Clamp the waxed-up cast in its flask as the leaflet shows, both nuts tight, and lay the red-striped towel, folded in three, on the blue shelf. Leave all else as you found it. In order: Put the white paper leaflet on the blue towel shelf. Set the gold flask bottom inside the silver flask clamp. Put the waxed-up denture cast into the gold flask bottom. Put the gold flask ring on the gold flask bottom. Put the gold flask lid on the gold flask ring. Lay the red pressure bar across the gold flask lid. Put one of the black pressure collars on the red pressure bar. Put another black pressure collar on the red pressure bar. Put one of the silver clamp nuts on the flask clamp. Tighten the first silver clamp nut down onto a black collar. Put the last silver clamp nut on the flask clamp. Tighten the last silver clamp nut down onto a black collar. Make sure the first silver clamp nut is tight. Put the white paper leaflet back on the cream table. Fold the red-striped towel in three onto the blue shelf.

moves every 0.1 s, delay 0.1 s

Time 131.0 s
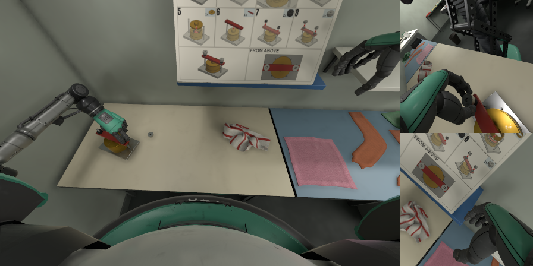C556 R601559333500600500486500599065t515507624i521586626m504586625r487587622l472589609e624561245 L416634334500600500414500551021t517471624i524436625m506435625r490458556l478458551e394568269 E502555

L503499501500501501500
hold
hold
L503499501499496500500t498489497i499505499m500505498
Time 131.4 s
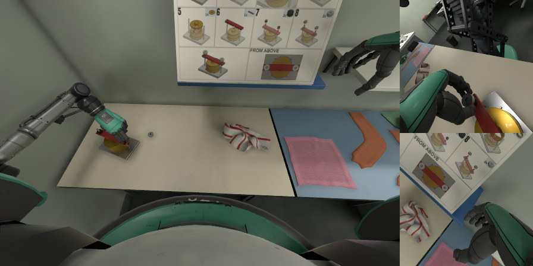C556 R601559333500600500486500599065t515507624i521586626m504586625r487587622l472589609e624561245 L416634334500600500415499553021t517471624i524436625m506435625r489457556l478458551e394568270 E502555

L503499501499489500500t499497500i500501500m500501500
L503500501500472500500t500501500i500499500m500499500
L503500501500455500500t500501500i500498500m500499500
L501500500500446500500t500501500i500498500m500498500e475486456
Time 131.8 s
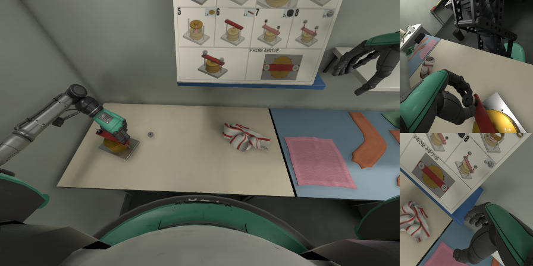C556 R601559333500600500486500599065t515507624i521586626m504586625r487587622l472589609e624561245 L416634334500600500406500535024t516473625i525435625m506434625r489457556l478458551e392568266 E502555

L500499499500444500500i500498500m500498500
L501499499500444500500t501500499m500498500
L501500499500446500500
L502500500501454499500
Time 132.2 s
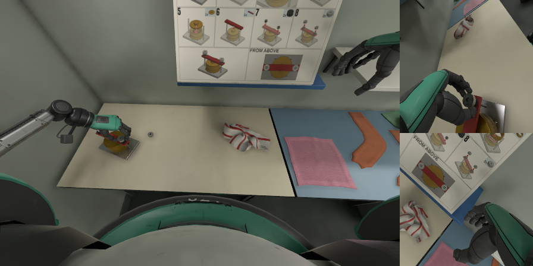C556 R601559333500600500486500599065t515507624i521586626m504586625r487587622l472589609e624561245 L416634334499600499409498458028t516475624i525433625m506432625r489457556l478458551e382560249 E502555

L502500500501462499500i500499500r500501502l500501501
L502500500501467499500e495484494
L503500500500468500500t500499501e501507485
L502500500500465500500r500500502l501500502e509530477
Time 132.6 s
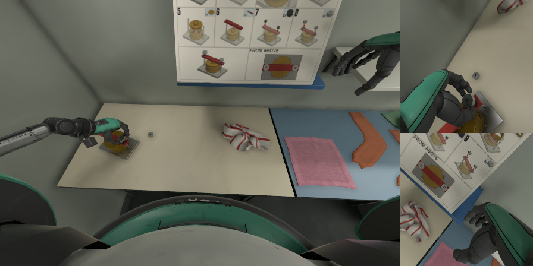C556 R601559333500600500486500599065t515507624i521586626m504586625r487587622l472589609e624561245 L416634334500600499448499414029t516476624i525432625m506432625r490458557l478459552e377548243 E502555

L499499500501461500500
L497499500501456501500
L497500500500449501500
L498500501500444500500
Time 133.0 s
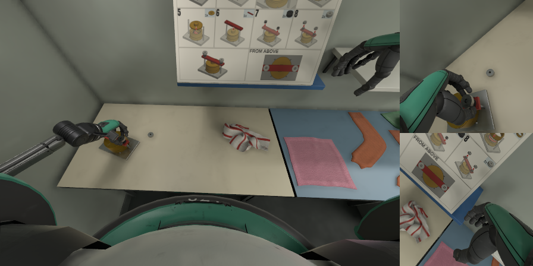C556 R601559333500600500486500599065t515507624i521586626m504586625r487587622l472589609e624561245 L417634334500600500500500400029t516475625i525432625m506431625r490458559l478459554e383565234 E502555

L499500501500443500500t499501500i499500500r500500502l500501502
L500500501499443501500i499499500m500499500l500501504e549547524
L501500500499443501500
L502500500499455500500r500500502l501501502
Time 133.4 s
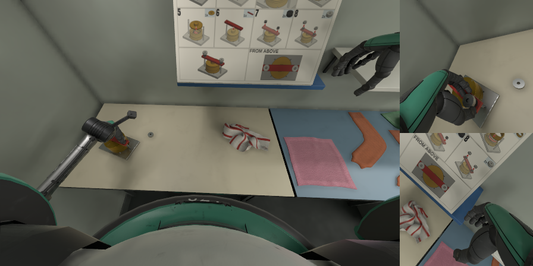C556 R601559333500600500486500599065t515507624i521586626m504586625r487587622l472589609e624561245 L416634334500600501573500431030t516476625i524431625m506431625r490458561l478460555e403588236 E502555

L503500500499477500500
Lr500500502l501500501
Lr500500502l500500502
L500500499
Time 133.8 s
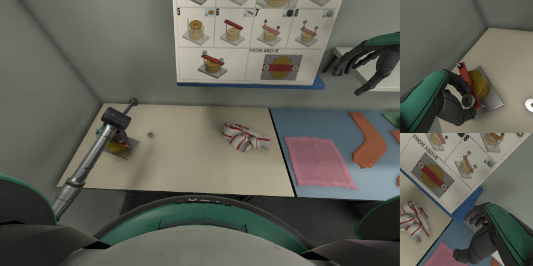C556 R601559333500600500486500599065t515507624i521586626m504586625r487587622l472589609e623561245 L416634334500600500594500466031t515476625i524431625m506430625r490458563l479461558e413594243 E502555

hold
Lt500496500i500503500m500502500r500502502
L500500500500504500500t500494500i500505500m500504500l501500500
L500500499500511500500t500494500m500504500
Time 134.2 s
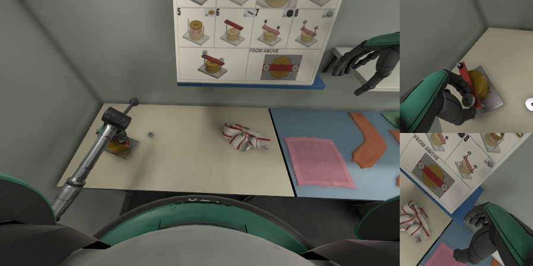C556 R601559333500600500486500599065t515507624i521586626m504586625r487587622l472589609e624561245 L416634334500600500594500465028t515474625i524432625m506431625r490459565l478461560e413594244 E502555

L499500499500528500500t500497500i500505500m500504500
L499500500500546500500t500496499i500502500m500501500e457471474
L500500500500555500500t499489497i499504499m500503499r500499498l500500498
L500499499500557500500t499482494i499506497m500506497r500500497
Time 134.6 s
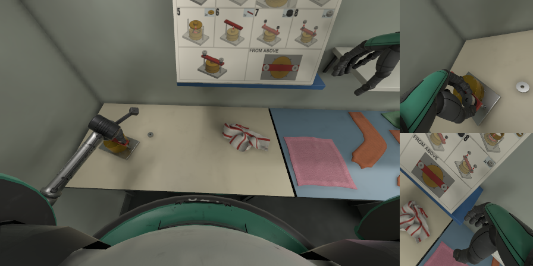C556 R601559333500600500486500599065t515507624i521586626m504586625r487587622l472589609e623561245 L416634334500600500567500426023t517473625i524435626m506434625r490460566l479461559e403588237 E502555

L500499500500557500500t499482494i499507497m500507497l501500497
L501500500500556499500t499482495i499509498m500508497r500500497e454434508
L501499501500548499500r500500497l501499497
L501499501500540499500
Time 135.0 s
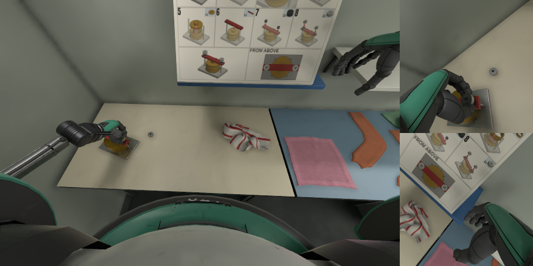C556 R601559333500600500486500599065t515507624i521586626m504586625r487587622l472589609e624561245 L416634333499600499493499400021t515470624i524436625m506434625r490460562l479461556e384566234 E502555

L501499501500536499500i499507498r500500497l500500498
L499499501501533499500t503482494l500500498
L498499501501531499500
L499499501500531500500t502481494r500499498l500499498
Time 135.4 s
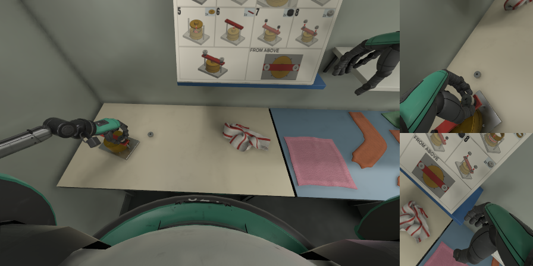C556 R601559333500600500486500599065t515507624i521586626m504586625r487587622l472589609e624561245 L416634333499600500445499416021t516471625i524437625m506435625r490460559l479460554e377548243 E502555

L500499501500535500500
L500499501500544499500
L501499501500552499500t499482495r500499498l500499499
L501499502500556500500
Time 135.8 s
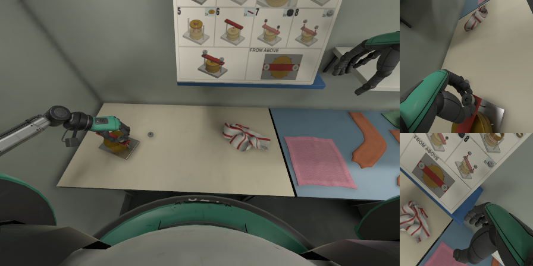C556 R601559333500600500486500599065t515507624i521586626m504586625r487587622l472589609e624561245 L416634333499600500409499459021t517471624i524436625m506434625r490459558l478459552e381558247 E502555

L502499502500557500500
L502499501499558500500r500498499e525510549
L502499501499551500500
L502499501499530500500
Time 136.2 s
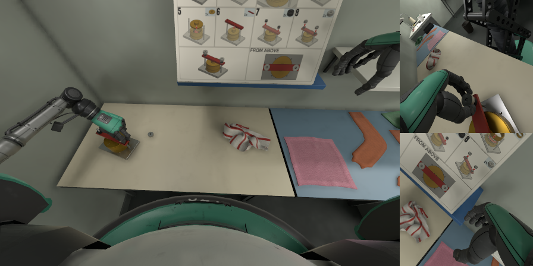C556 R601559333500600500486500599065t515507624i521586626m504586625r487587622l472589609e624561245 L416634334500600501407500538021t517471625i524436625m507435625r490458556l478458551e390567264 E502555

hold
hold
hold
L503499501499497501500t499488497i499505499m500505499
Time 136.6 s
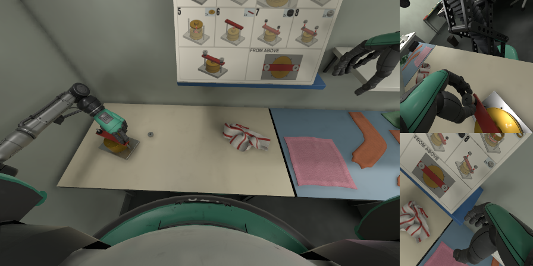C556 R601559333500600500486500599065t515507624i521586626m504586625r487587622l472589609e624561245 L416634334500600500415500553021t517471625i524436625m507435625r490457556l478458551e393568270 E502555

L503499501499490501500t500497500i500501500m500501500
L503500500500472500500t500501500i500499500m500499500
L502500500500454500500t500501500i500498500m500499500
L501500499500445500500t500501500i500498500m500497500e474484456
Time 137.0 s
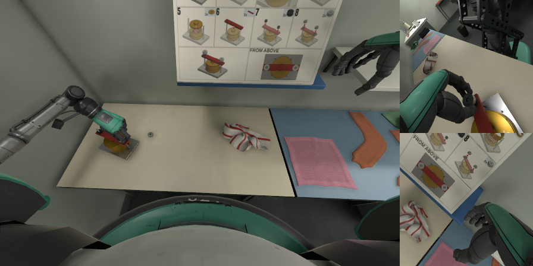C556 R601559333500600500486500599065t515507624i521586626m504586625r487587622l472589609e624561245 L416634334500600500404500527025t516474625i525435626m507434625r490457556l478458551e391567266 E502555

L500499499500444500500t501501500i500498500m500497500
L500499499500445500500t501502499i500497500
L501500500500446500500
L502500500501455499500t499501499r500502504l500501501
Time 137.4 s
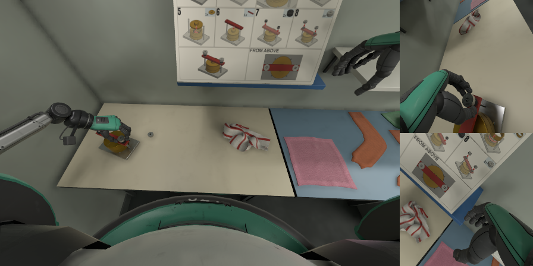C556 R601559333500600500486500599065t515507624i521586626m504586625r487587622l472589609e624561245 L416634334499600499414498449029t517476625i525432626m507431625r490457556l478458551e381558249 E502555

L502500500501465499500i499499500l501503503
L501500500500470500500r500502507l501502505
L501500499500471500500t499500500l500501503e497490495
L503500499501470499500r500501504l500500502e502512486
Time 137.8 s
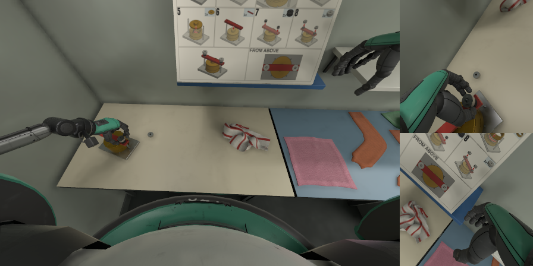C556 R601559333500600500486500599065t515507624i521586626m504586625r487587622l472589609e624561245 L416634334499600499450499413031t516476624i524431626m507431625r490459561l479461555e376546245 E502555

L502500500501467499500l500500502e509535476
L498499501500465501500r500500502
L497499501500458501500
L498499501500450501500r500500502l500500502
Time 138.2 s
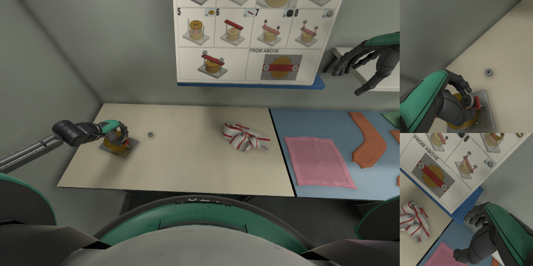C556 R601559333500600500486500599065t515507624i521586626m504586625r487587622l472589609e624561245 L416634334500600499496499400031t515476624i524431626m507431625r490460565l478461557e379557237 E502555

L498499501500444501500
L499500500500443501500
L501500500500443500500
L501500500500444500500
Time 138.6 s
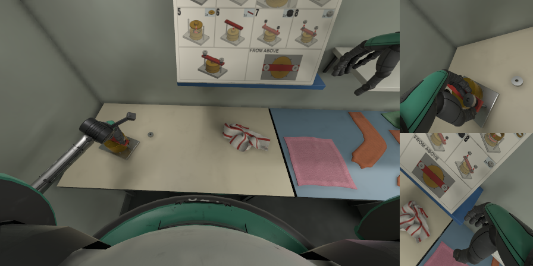C556 R601559333500600500486500599065t515507624i521586626m504586625r487587622l472589609e624561245 L415634334500600500569500427031t515476624i524431626m507431625r491460566l478461559e396582235 E502555

L502500500499460501500
L503500500499482501500t500499500
hold
L501500500
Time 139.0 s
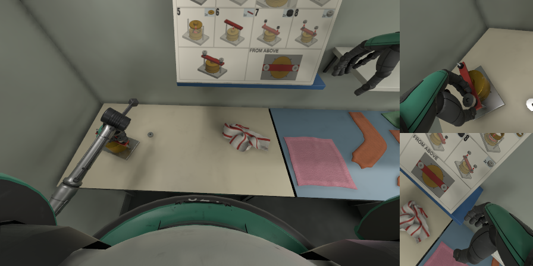C556 R601559333500600500486500599065t515507624i521586626m504586625r487587622l472589609e623561245 L416634333499600501594501466031t515476624i524431626m507431625r491460566l478461559e411593243 E502555

Li500502500m500501500
L501500500499503500500t500495500i500506500m500505500
L501500501499507500500
L500500501500522500500i500506500m500505500
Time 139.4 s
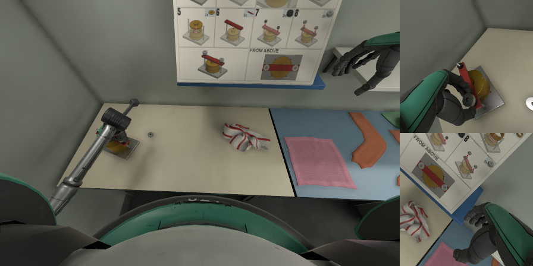C556 R601559333500600500486500599065t515507624i521586626m504586625r487587622l472589609e624561245 L416634334499600500593501463026t515474624i524434626m507433625r491460566l478461559e411593244 E502555

L500500500500541499500t500499499i500502499m500501499
L500500499500553500500t500492498i499504498m499504498r500500498l501500499
L500500499500557500500t500485496i499506498m499506498r500500497l501500497
L501499499500557500500t500483495i499508497m499508497
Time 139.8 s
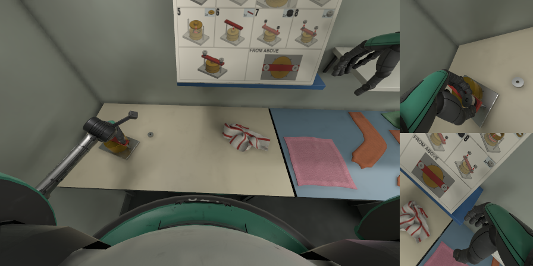C556 R601559333500600500486500599065t515507624i521586626m504586625r487587622l472589609e624561245 L416634334499600500556500417022t516473624i524436625m506435625r491460565l479461559e399585235 E502555

L501499500500557499500r500500497e454435503
L501499500500551499500t499485496i499509498r500500497l501499498
L501499500500542499500m500508497l501499498
L501499500500536499500r500500497l500499498
